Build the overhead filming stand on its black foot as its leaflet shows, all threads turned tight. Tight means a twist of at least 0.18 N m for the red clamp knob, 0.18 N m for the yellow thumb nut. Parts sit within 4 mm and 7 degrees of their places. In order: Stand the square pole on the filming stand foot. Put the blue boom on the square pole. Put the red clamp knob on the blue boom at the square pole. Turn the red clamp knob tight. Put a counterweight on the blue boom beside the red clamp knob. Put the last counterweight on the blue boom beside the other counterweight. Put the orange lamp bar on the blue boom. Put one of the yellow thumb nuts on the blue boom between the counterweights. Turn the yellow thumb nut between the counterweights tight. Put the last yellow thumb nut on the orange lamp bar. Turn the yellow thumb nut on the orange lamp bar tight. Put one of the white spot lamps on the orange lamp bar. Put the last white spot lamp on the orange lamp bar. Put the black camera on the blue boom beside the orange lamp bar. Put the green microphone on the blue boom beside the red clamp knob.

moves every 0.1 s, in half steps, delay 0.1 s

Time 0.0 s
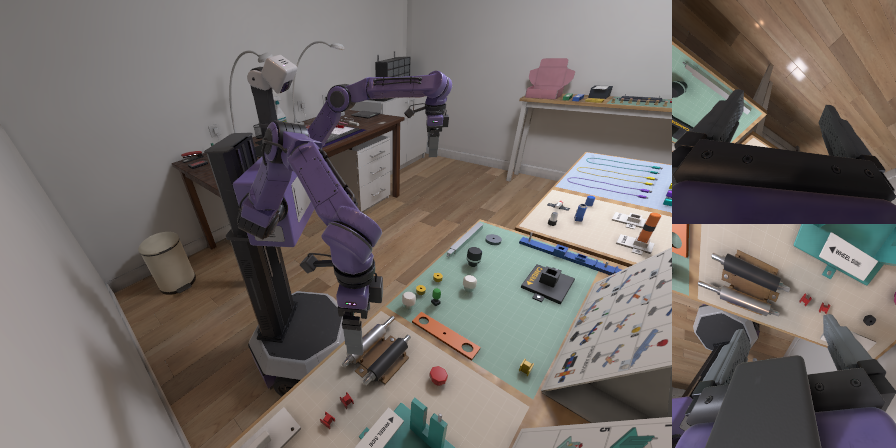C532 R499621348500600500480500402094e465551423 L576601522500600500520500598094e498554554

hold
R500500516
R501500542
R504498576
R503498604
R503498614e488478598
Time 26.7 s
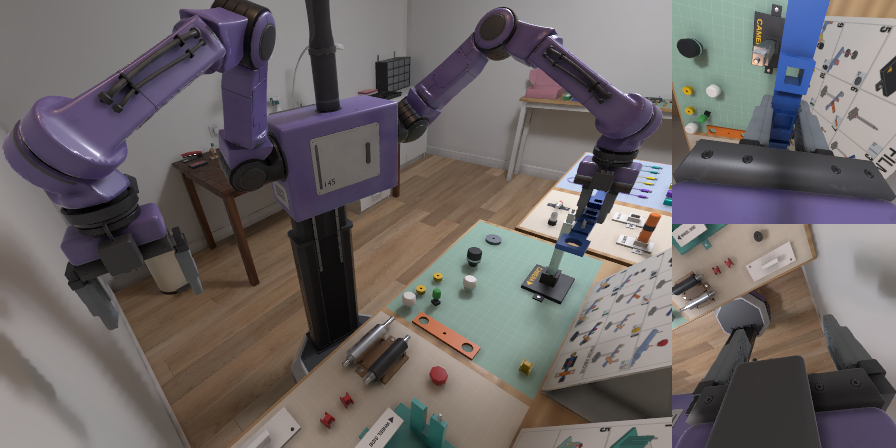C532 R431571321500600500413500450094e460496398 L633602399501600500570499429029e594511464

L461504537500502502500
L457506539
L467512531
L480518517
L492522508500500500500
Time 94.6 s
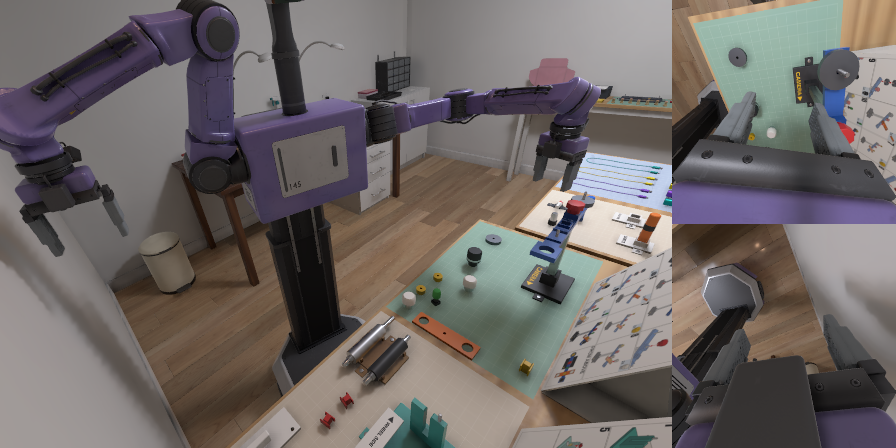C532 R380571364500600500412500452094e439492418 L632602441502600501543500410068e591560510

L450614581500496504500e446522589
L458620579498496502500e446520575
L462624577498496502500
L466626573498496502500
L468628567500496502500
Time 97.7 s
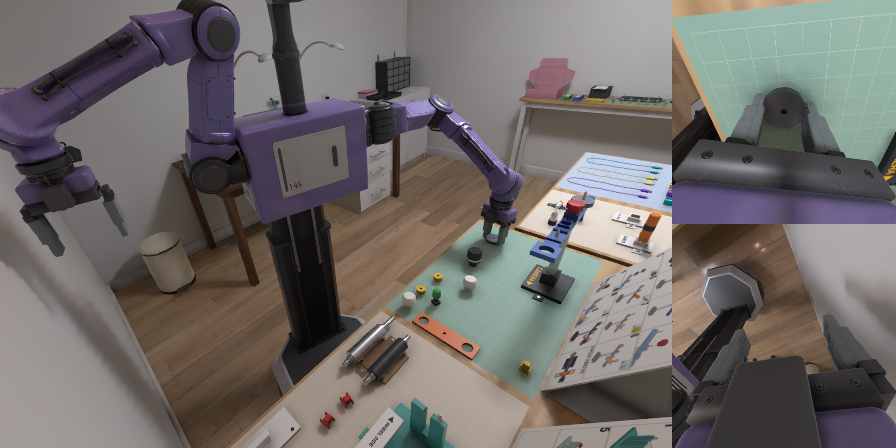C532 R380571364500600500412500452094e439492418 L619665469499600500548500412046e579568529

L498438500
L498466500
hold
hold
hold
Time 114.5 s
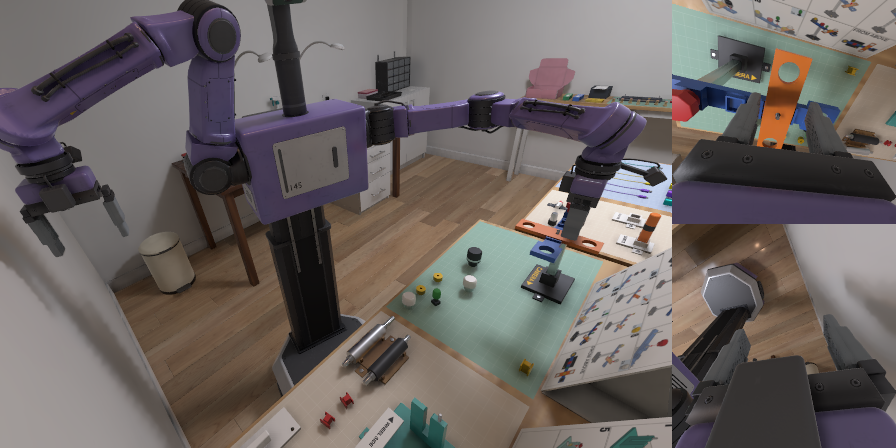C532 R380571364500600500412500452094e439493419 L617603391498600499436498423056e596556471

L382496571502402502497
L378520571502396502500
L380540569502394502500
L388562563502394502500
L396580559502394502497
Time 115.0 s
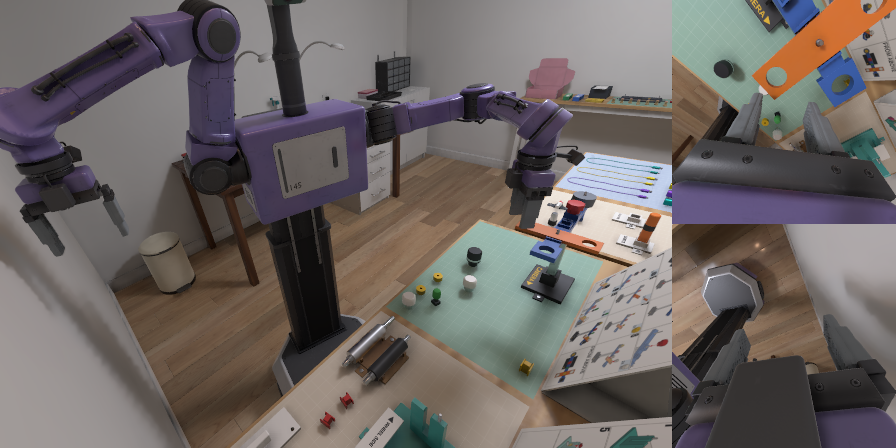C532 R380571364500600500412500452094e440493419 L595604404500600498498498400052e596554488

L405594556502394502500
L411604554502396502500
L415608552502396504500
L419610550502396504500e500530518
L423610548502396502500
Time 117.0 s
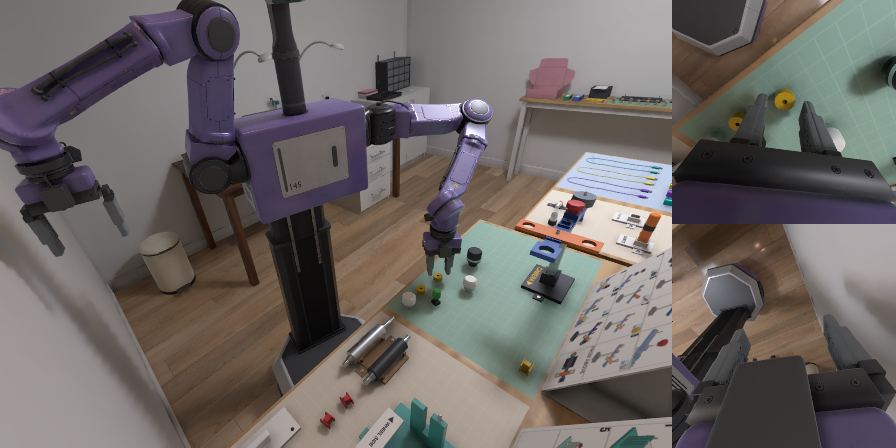C532 R380571364500600500412500452094e439493418 L560660425499600500600501498041e596567491

L500530500
hold
L500506502
hold
hold
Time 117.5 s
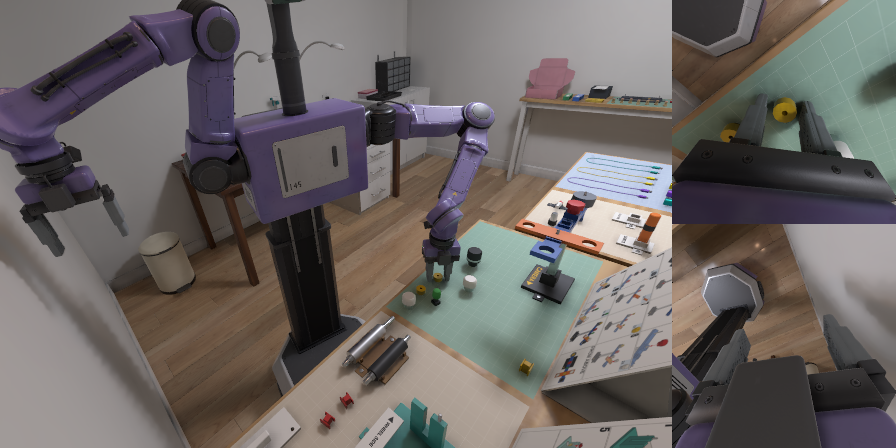C532 R380571364500600500412500452094e439493418 L560666426499600500600501498041e596568488

L500500500500500500460
hold
hold
hold
L500492500
L502458500
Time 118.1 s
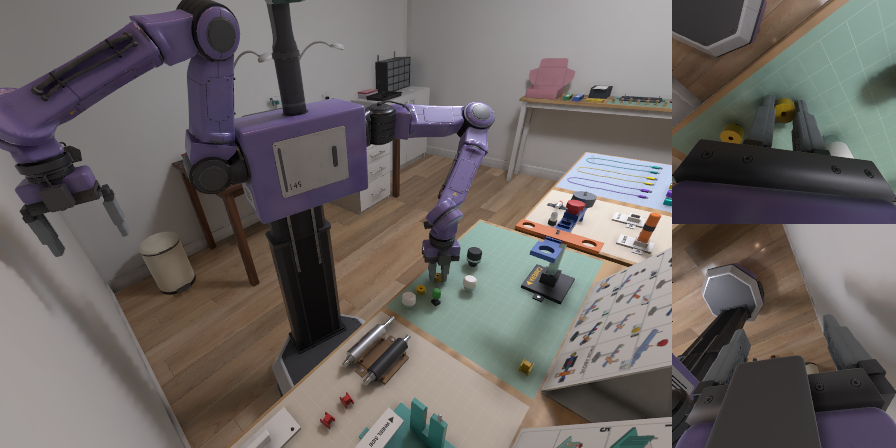C532 R380571364500600500412500452094e439493418 L560666426499600500600501498025e596568488

L502426500
L500430500
L500456500
L498482500
hold
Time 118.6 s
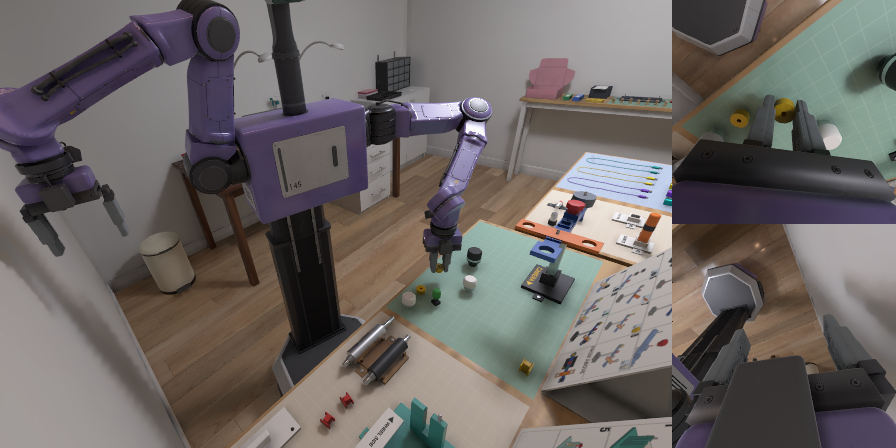C532 R380571364500600500412500452094e439493418 L560656426499600500600501498025e596565493

L500498500
hold
L504496502500498500500
L524484503500490500500
L548466501500476500500
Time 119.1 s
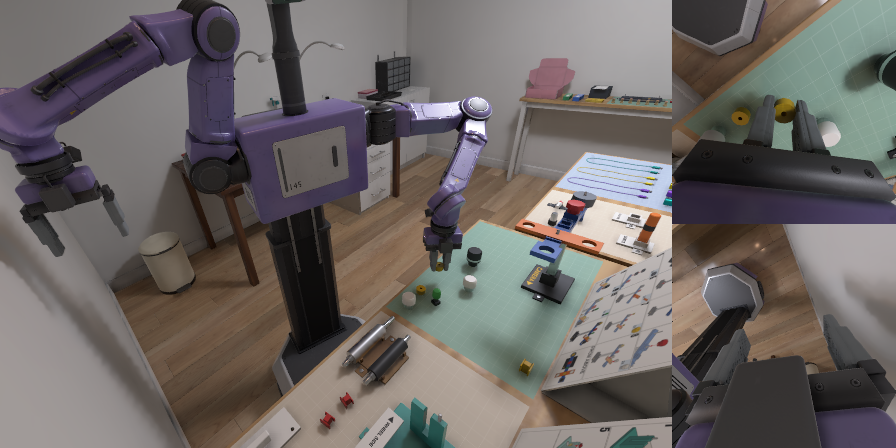C532 R380571364500600500412500452094e439493418 L560655426499600500600501498025e596565493

L576446502500450500500
L594428504500424500500
L604416505500406500500
L608408507502398500500
L608404507502396500500
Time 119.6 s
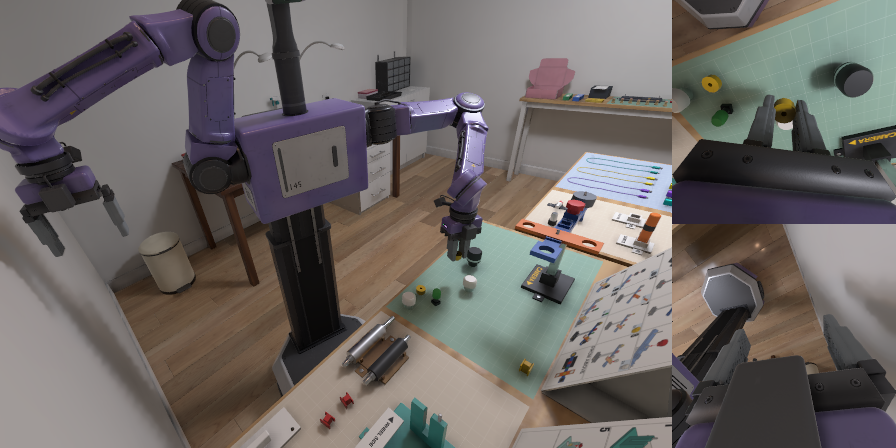C532 R380571364500600500412500452094e439493418 L574644426499600499594501533025e594563504

L608402509502396500500
L610402509502396500500
L610402511502396500500
L610404511502394500500
L610406511500394500500
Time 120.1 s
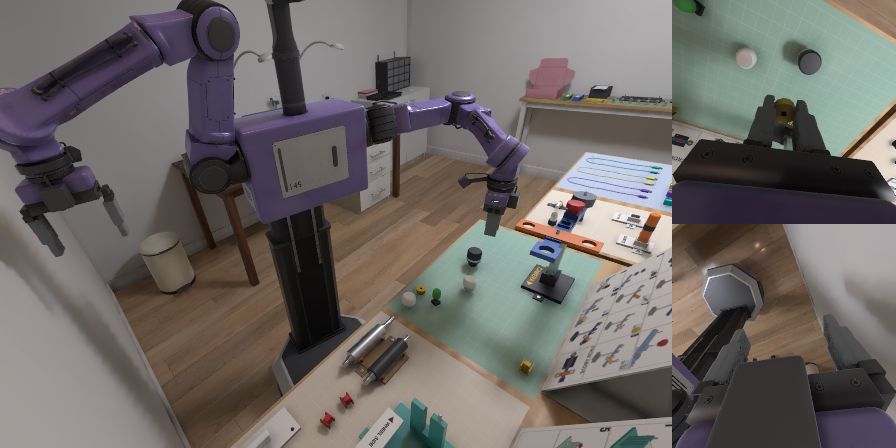C532 R380571364500600500412500452094e439493418 L596625428499600500549500587025e591562511

L612408511500394498500
L614410511500394498500
L618412509502394498500
L620416509502394500500
L624424507500394500500
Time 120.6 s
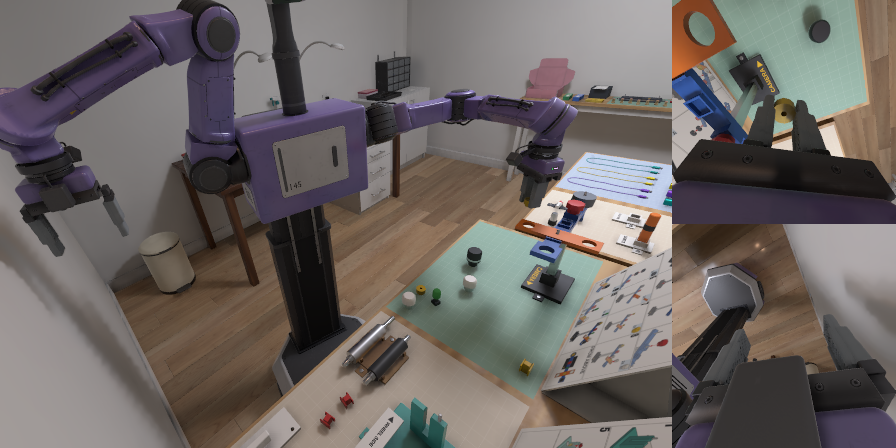C532 R380571364500600500412500452094e439493418 L619607430499600500477500597025e592560509

L626434505500396500500e517472442
L628452505500398498500e516474436
L622476503502406498500e514480430
L594508500502432498500
L560532500500460498500
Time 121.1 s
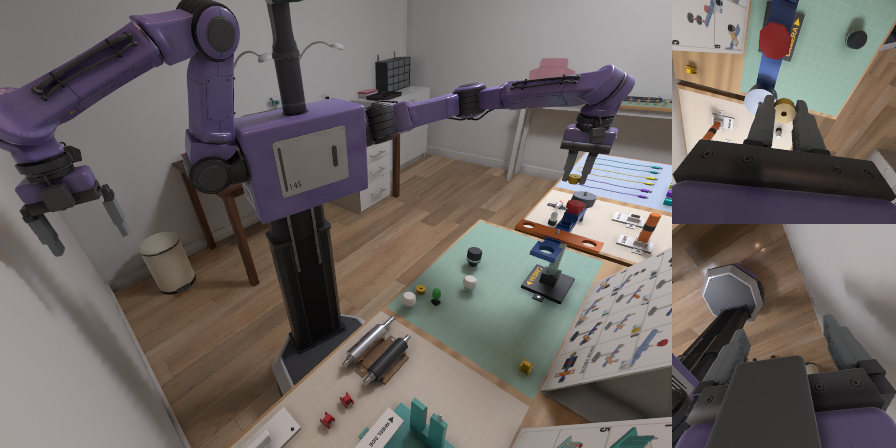C532 R380571364500600500412500452094e439492418 L644594431498600500419499559025e595554497

L530534501
hold
L504510502500498498500
L500504500
hold
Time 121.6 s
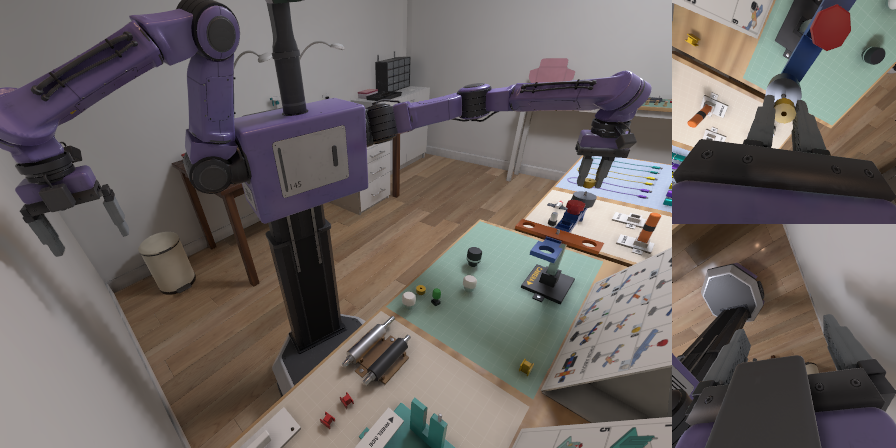C532 R380571364500600500412500452094e439492418 L652599431499600499410500544025e596554493

hold
hold
hold
L500502498498500502500
L500504498496500504500
L500510498
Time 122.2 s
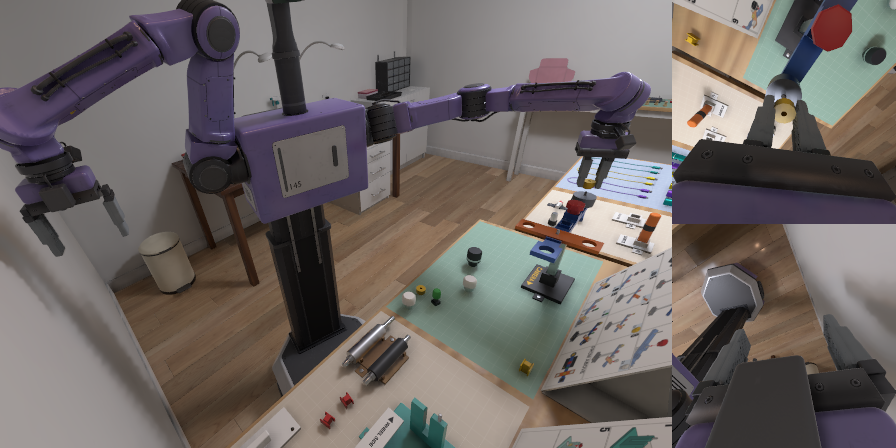C532 R380571364500600500412500452094e439492418 L651599431499600500410500543025e596554493

L500516498
L500522500
L500524500
L498518500
hold
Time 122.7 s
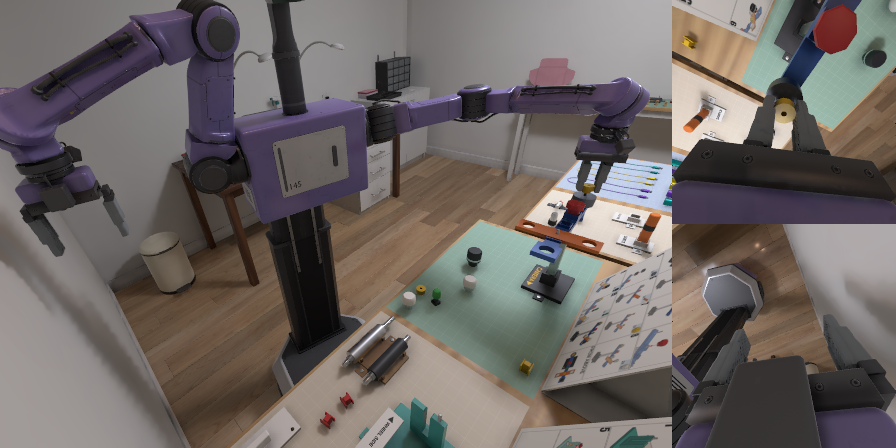C532 R380571364500600500412500452094e439492418 L652602430498600498410499543025e596555493

hold
hold
hold
hold
L500502498500544500500
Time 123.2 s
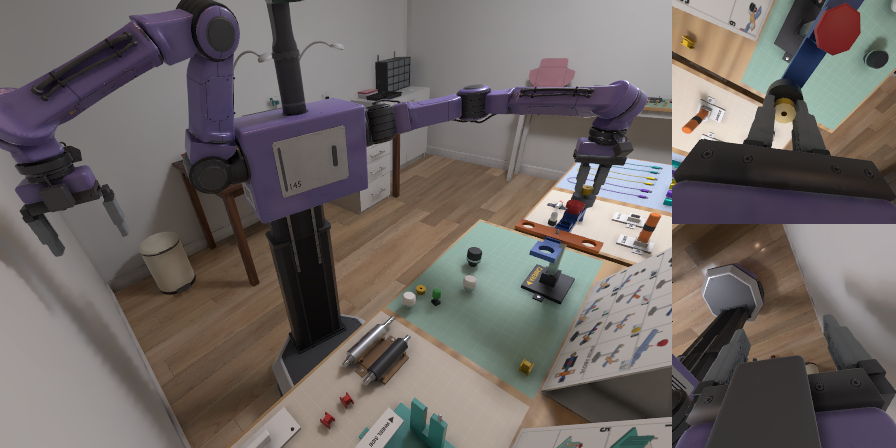C532 R380571364500600500412500452094e439492418 L651603430498600498410499543025e596555493

L500502498498590498500
L500502500498624498500
L500502500496638498500
L500502500496642498500e500510502
L500502500496644498500
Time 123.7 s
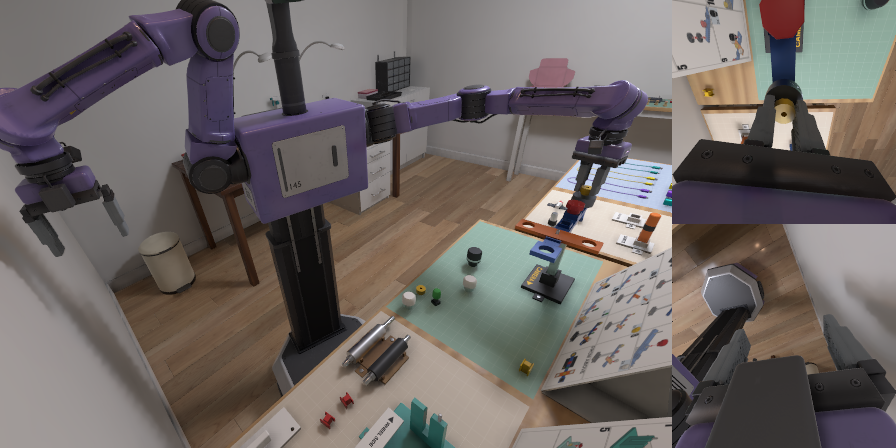C532 R380571364500600500412500452094e439492418 L651603430498600498455501589024e596555493

L500502500498646498500
L500502500498646498500
L500502498496644496500
L500502498496644496500
L500502500496644498500e500510502
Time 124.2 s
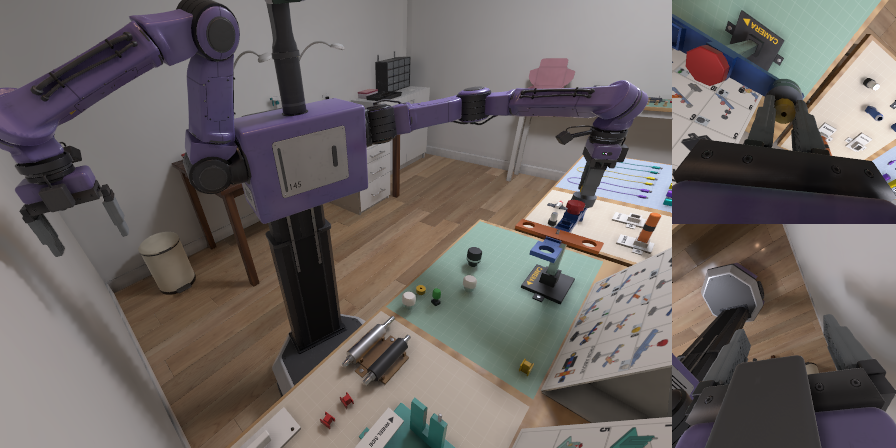C532 R380571364500600500412500452094e439492418 L651604430498600498550503586024e596557493

L500502498496646498500
L500502498496646498500
L500502498496646498500
L498502498496644498500
L498502498496644498500
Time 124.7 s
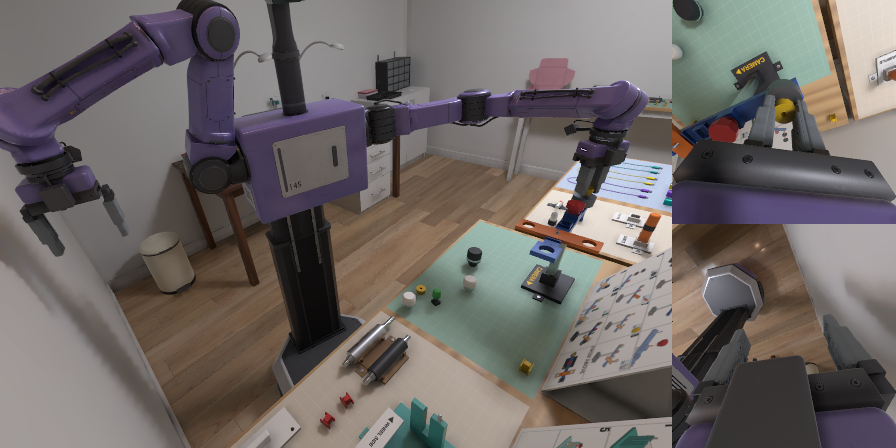C532 R380571364500600500412500452094e439492418 L652604430498600498600502504024e596558493

L498502498496644498500
L498504500496646498500e502510500
L498504500496646498500
L500504500496646498500
L500504498498644498500
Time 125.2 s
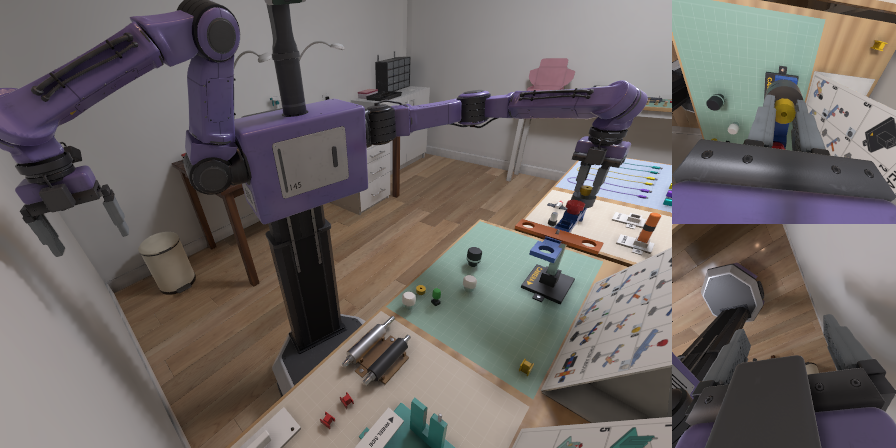C532 R380571364500600500412500452094e439493419 L651604430498600498558499418024e596559493

L500504498498644498500
L498502498498644498500
Re500498500 L498504500498646498500e500510498
L498504500498646498500
L500504500498646498500
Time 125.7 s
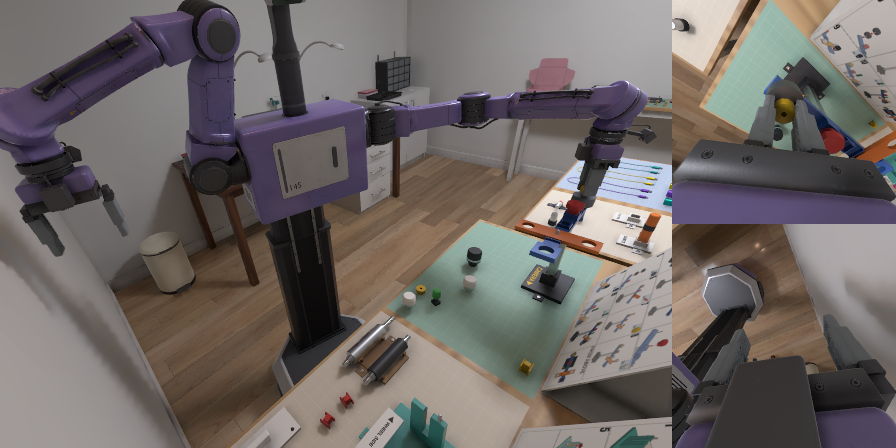C532 R380571364500600500412500452094e439493419 L651604430498600498463497407024e596560493

L500504500498644498500
L500504500498638498500
L500504500498600498500
L500504500500550500515
L500504500500480500500
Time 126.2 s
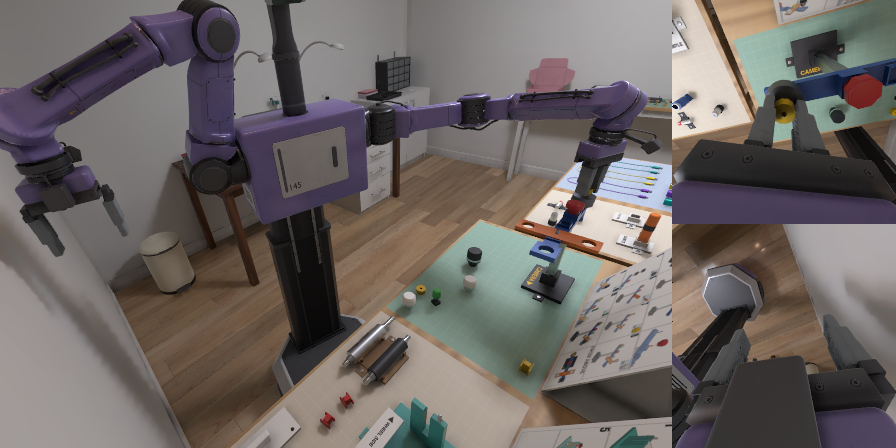C532 R380571364500600500412500452094e439493419 L651604430498600498405497469024e596561492

L500504500502420502500
Re500498500 L500500500502380502500e500500500
L500498500504360502500
L500498500504354502500
L500500500504352502500
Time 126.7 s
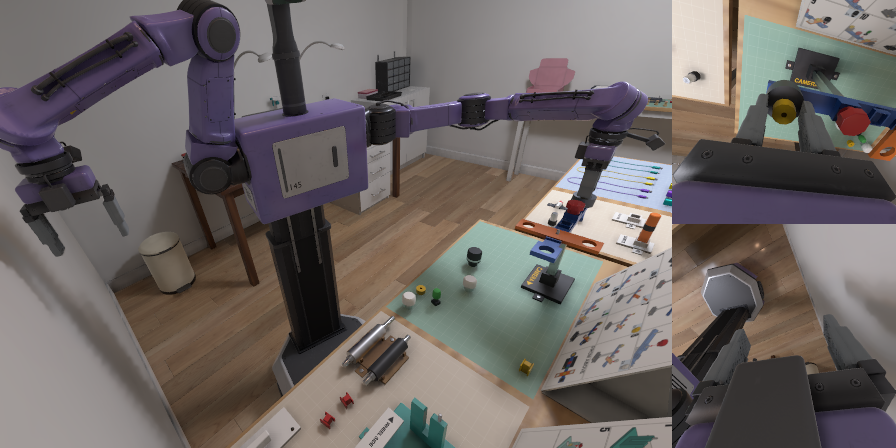C532 R380571364500600500412500452094e439493419 L651604430498600498439497421039e596560493

L500500500502352502500
L500500500502352504500
L498500500502352504500e502500502
L498500500504352504500
L500498500504352504500
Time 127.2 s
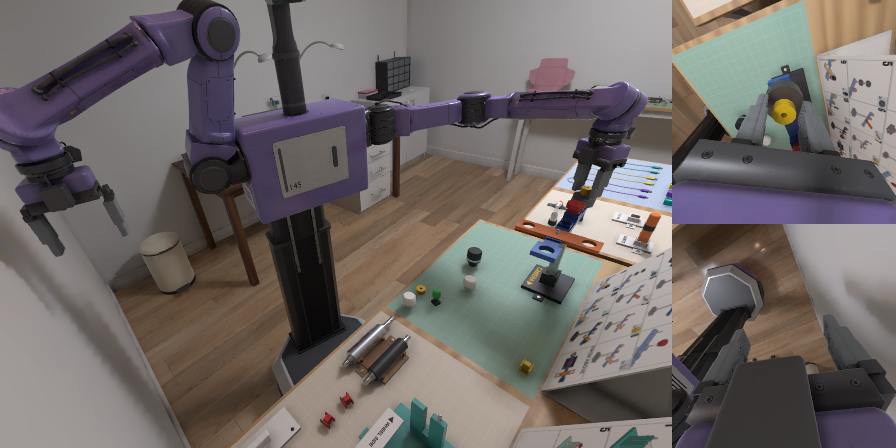C532 R380571364500600500412500452094e439493419 L651604430498600497536498407039e596559493

L500500500504352504500
L500500500504352502500
L500500500504352502500
L500500500504354502500
L500498500502354504500e500500502
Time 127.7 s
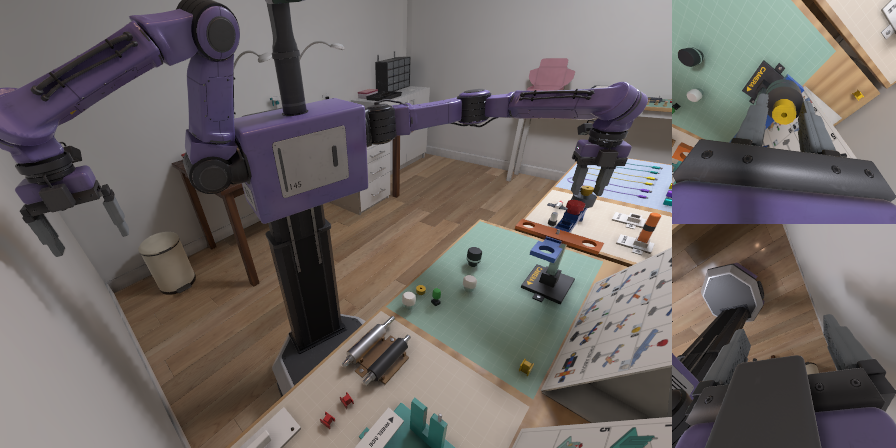C532 R380571364500600500412500452094e439492419 L651604430498600498598502481039e596558493

L500498500502352504500
L500500500504352504500
L500500500504352504500
L498500500504352502500
L498500500502352502500
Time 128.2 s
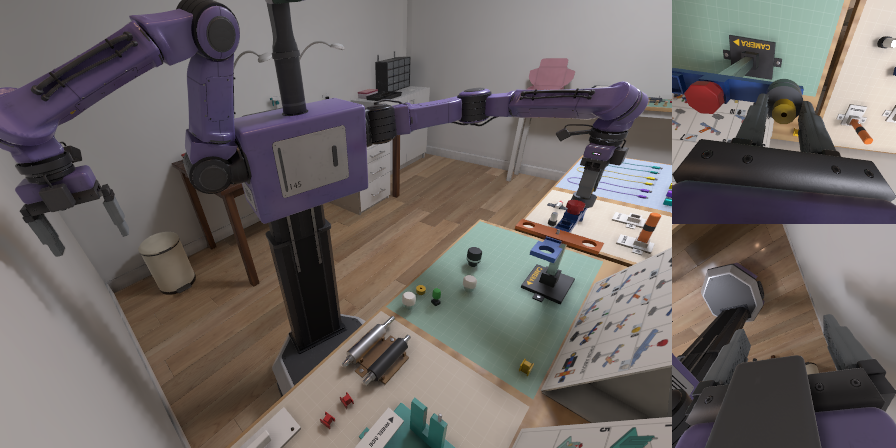C532 R380571364500600500412500452094e439492418 L651604430498600498568503574039e596557493

L500500500502352502500
L500498500502352504500e502500498
L500498500504352504500
L500500500504352504500
L500500500504352502500
